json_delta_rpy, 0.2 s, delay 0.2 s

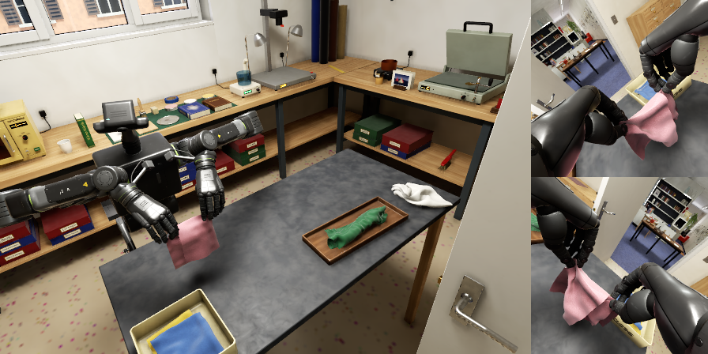R 567 -58 223, 15 21 -97, 94 28 21, 0, tips 19 40 123, 22 55 126, 5 53 125, -13 48 122, -27 50 110. L 566 52 227, 16 -20 -97, -93 30 -22, 0, tips 14 -39 124, 21 -52 126, 4 -54 126, -12 -47 122, -28 -49 109. Base. Camera 1293 -202 823, -70 46 -54, 59 80 -8

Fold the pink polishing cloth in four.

{"right": {"position": {"x": 0.5, "y": -0.8, "z": -0.3}}, "left": {"position": {"x": 0.5, "y": -0.8, "z": -0.2}}, "base": {"forward": -1.0, "left": -44.0, "turn_left": -0.1}}
